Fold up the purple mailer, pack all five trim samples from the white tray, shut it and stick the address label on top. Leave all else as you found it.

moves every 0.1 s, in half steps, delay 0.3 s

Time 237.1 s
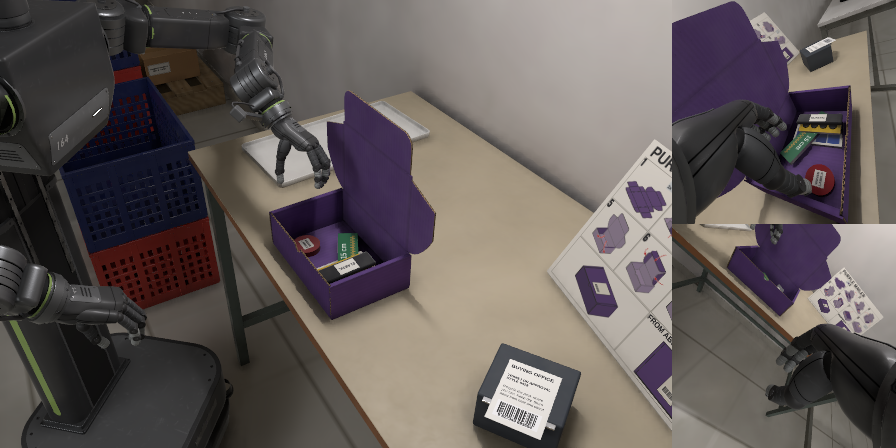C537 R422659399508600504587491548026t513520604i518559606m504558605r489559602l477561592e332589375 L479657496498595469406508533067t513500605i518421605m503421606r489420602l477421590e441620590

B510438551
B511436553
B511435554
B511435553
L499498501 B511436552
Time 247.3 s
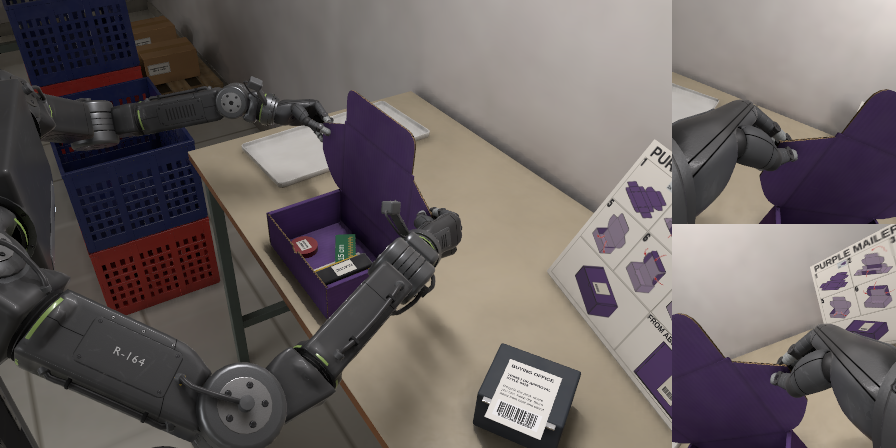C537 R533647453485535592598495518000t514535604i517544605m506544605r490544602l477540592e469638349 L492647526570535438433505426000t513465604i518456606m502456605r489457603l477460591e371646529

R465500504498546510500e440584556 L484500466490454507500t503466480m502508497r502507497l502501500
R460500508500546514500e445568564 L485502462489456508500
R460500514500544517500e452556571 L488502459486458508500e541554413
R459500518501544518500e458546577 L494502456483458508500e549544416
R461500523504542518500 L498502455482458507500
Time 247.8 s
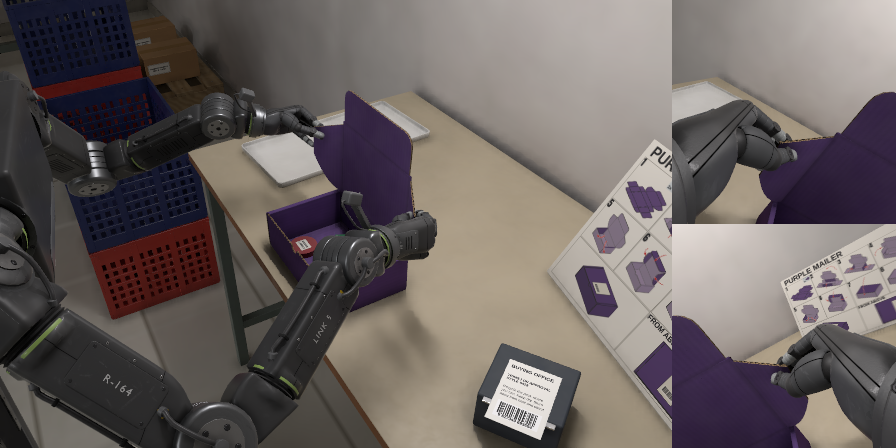C537 R527647452513536592599498487000t514535604i517544606m506544605r490544602l477540592e457656356 L489647522586536462459501409000t513465604i518456606m503456605r490456603l476460592e373664510

R464502526505542517500 L504502455483458505500
R464504526508542514500 L505502453484458501500
R461506526510542507500 L505506453489458494500
R463508528511542503500e454518576 L505508453490460490500
R467508532511542506500e462508579 L512508455490460493500
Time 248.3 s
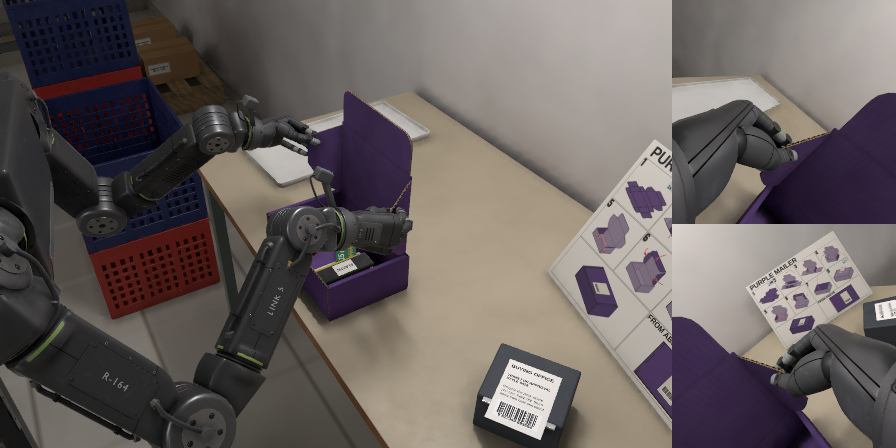C537 R520646455538537585589510456000t513534604i517544605m506544605r490544602l477540592e448664372 L487647515592538487491489401000t513466605i518456606m503456605r490456603l477461592e384672492

R477506531510534507500e472498572 L516504462490466496500e547500416
R485504525i499482490m498488495 L515504472492480497500e533498443
R491502517503506506500 Le516498471
Lm501511495r501509495l500501500
L509502489
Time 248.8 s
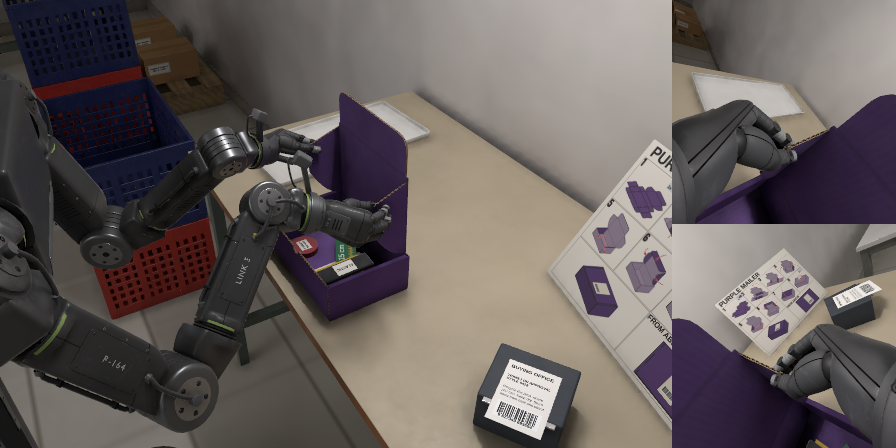C537 R515647458562533571570516431000t513533604i517544606m506546605r490545603l477540592e440666387 L487647508593534515522484404000t512466605i518455606m503453606r490454604l478461592e392674474

hold
hold
R475520500508500503500t505528486i499483492m499490496 L489516477492502494500t503469483i498521490m499510495r500507496
R452538491513504504500t505522490i499486494m499491497r501493497 L469534463487498490500t502475488i498518492m499508496r500506497e455514480
R437560481513502510500t504519492i499488495m500493497r501494497 L453558454485498493500t502479491i498515494m499507497l499500500e431520478
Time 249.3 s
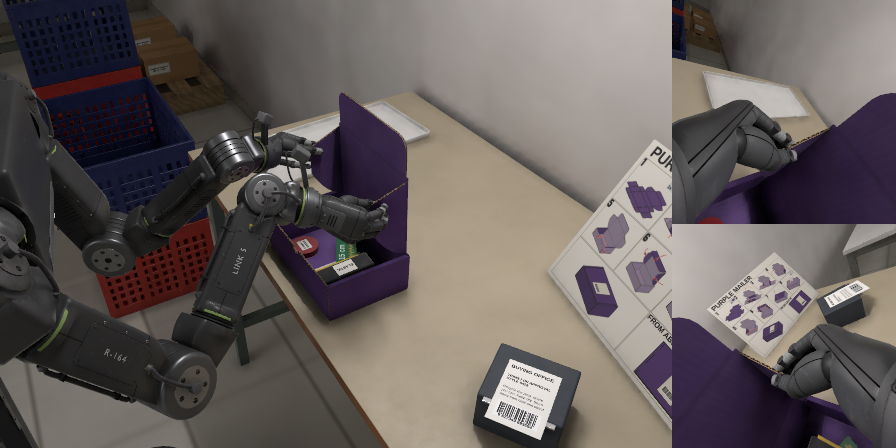C537 R515647459564533569568517429000t512534604i517545605m504547606r489546603l477540592e440666388 L488647508592534518525483405000t513465604i518455606m505453606r490454603l478461592e393674473

R438574476508498514500t504516494i499490496m501494497 L448574458484502498500t503482493i499514494
R448586475497496514500t504514495e433534465 L452586468491504508500t504484494i499514495m500507497
R459586475487496510500t504512496i501490497m500492497e438528471 L459586478501504516500t505486495i500513495m500508496r501507497
R475564483486496505500t503512496i500492497m500494497r500496498e456518481 L475562485503504514500m500507497r501506497
R486534491t501511496m500495498r500499500e479508490 L486532491t504486496i499511496r500503499
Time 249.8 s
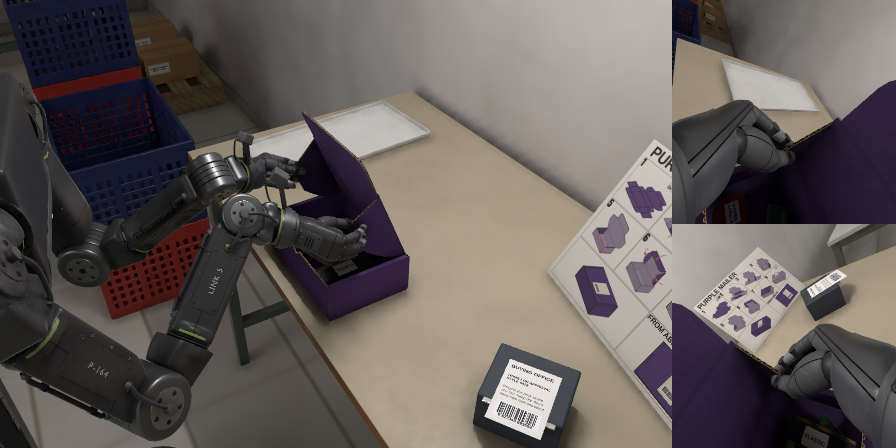C537 R504658454565532569565523428000t513533604i517545605m503547606r490545602l477540592e429673382 L478658501593532519527476407000t511466604i519454607m504452606r489453603l477461592e379678468

Ri499493497m501497498r500502501e493500498 L496510493499504504500i500509497m500504499r500501500
R496506501t501510497 Lt504486495r500498501
Rr500501500 Lt504486495m500504498r500499501
Rt500507498i500495498m500497499 L501500496
Rt500502499i500498499m500499499 Lt504488496
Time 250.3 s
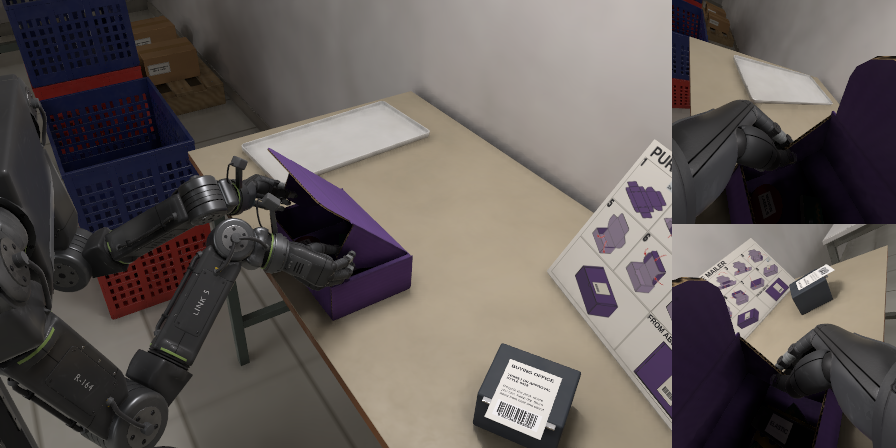C537 R501666451564537568566520427000t514533604i518545606m503546606r490543602l477540592e423675379 L474666500591537519528479406000t512466605i519455606m503453606r490457601l477461592e374678468

Rt500499500i499500500m499500500
Rt500499500i499501500m500501500r500501500l500502500 Lr500501500
Rt500498500i499502500m500502500r500502500l500503500
Rt500497500i500502500m500503500r500503500l500503500
Rt499494500i500506500m500507500r500508500l500507500
Rt499490500i500513499m500510499r500513501l500515500
Rt499492500i500512498m501512499
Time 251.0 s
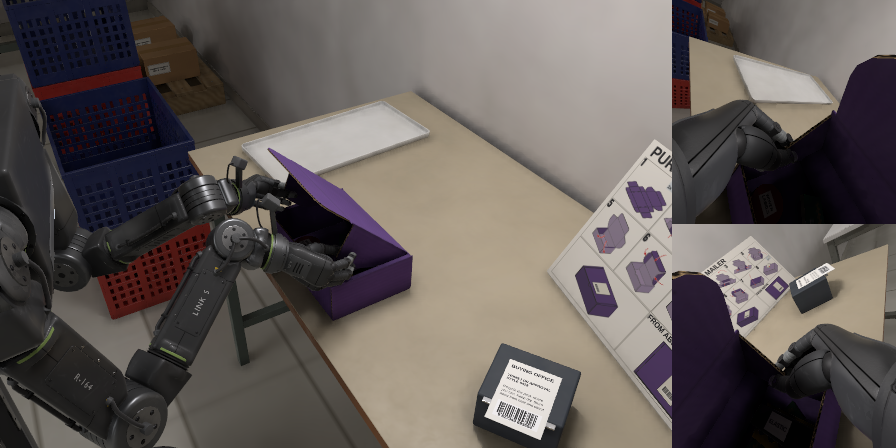C537 R501666452563537568566520428006t514530604i517548606m503548606r490545601l477543592e423675379 L474666500591538518528479406000t513467605i519455606m503454606r490458602l477461592e373678468

Rm501510499r500508501l500509500
Ri500501500l500506500
Ri500498501m500502500
Ri500497501m500497500
R497498497m499495500
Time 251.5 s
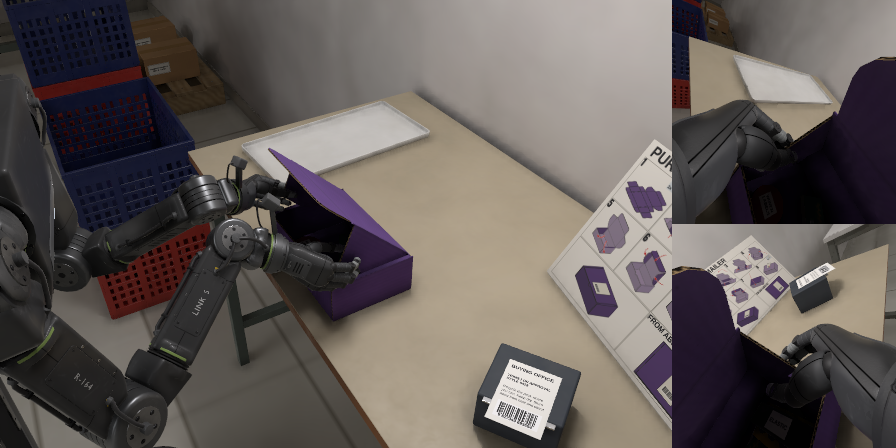C537 R501666452563537568566520428028t513521604i518561604m504563605r490558602l477557592e423675379 L474666500591538518527479406000t513467605i519456606m503453606r490458602l477461592e374678468

R493496496i500497500
R482490490m500496500 Lt505487496m501505498r500501500
R469484485e475506497
R456476478i500498500m500497500e463510497
R451472475499500499500m500497500e453510495
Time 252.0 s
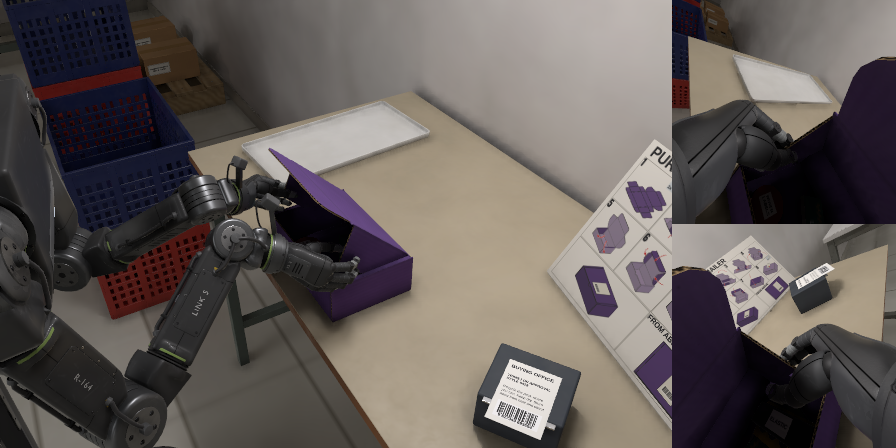C537 R500666451563537568566521428026t513521604i518559605m503560605r490558602l477560592e422675379 L475666500591538518527479406000t513467605i519456606m503454606r490458602l477461592e374678468

R462472475493492490500m500497500e471508476
R478474477486484480500
R493476479481476474500
R497476480479474470500
R499474482479472470500i500501500m500501500
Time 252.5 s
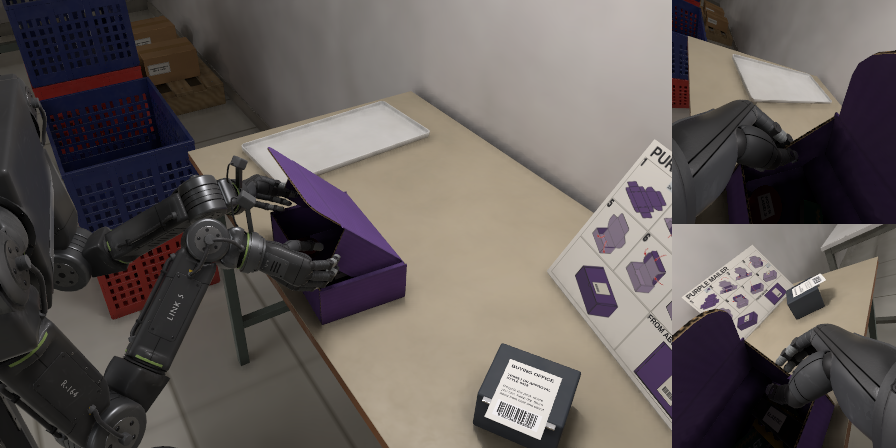C537 R492660446562537569570515430024t513521604i518557606m503558606r490558602l477560592e416677375 L474666500591538518527479406000t513467605i519456606m504453606r490459602l477461592e374678468

R499474482478472469500
R500472483479472470500
R502472484479474470500
R502472487479474470500e543478433
R502472487479472470500
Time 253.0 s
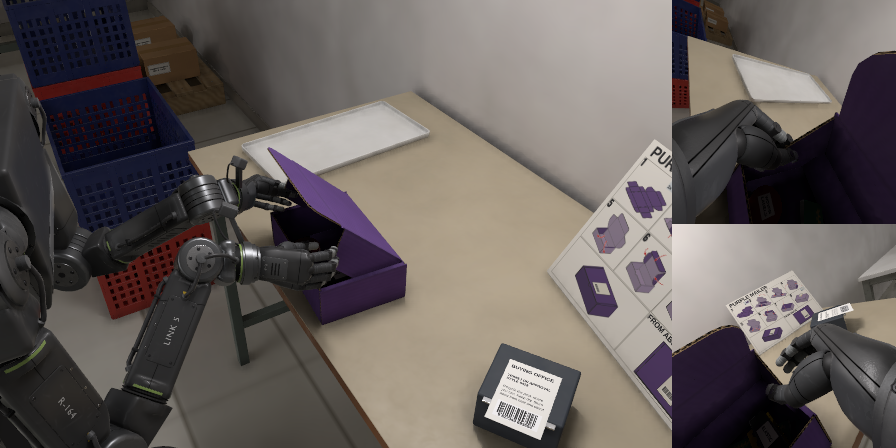C537 R491655443555536575583487445024t513521604i518558606m503557606r490558602l477560592e422676360 L474666500591538518527479406000t513467605i519456606m504453606r490459602l477461592e373678468

R502472487479472470500
R503470489479472470500
R502470490479474470500
R503470492479474470500
R503468492479474470500
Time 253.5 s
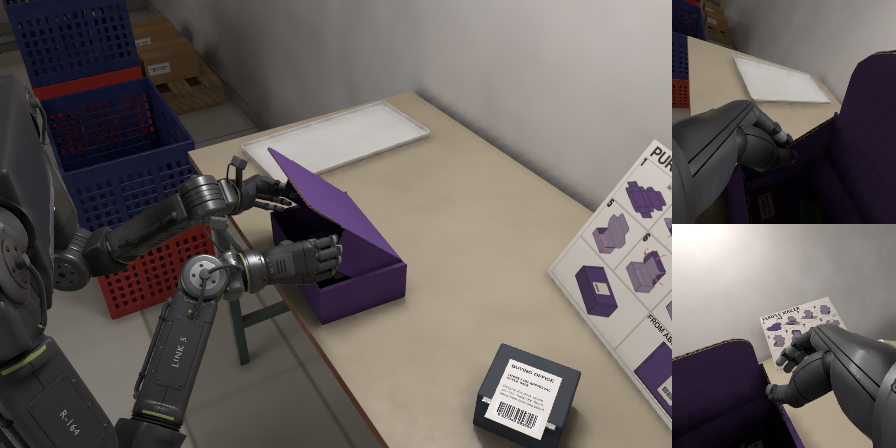C537 R492649440548537580586460467025t513521604i518558606m503558606r490558602l477560592e431670346 L475666500591538518527479406000t513467605i519456606m504454606r490459602l477461592e373678468

R504468493479472470500
R504468493479472470500
R504468493479472470500
R503468494479474470500
R503468494478474469500
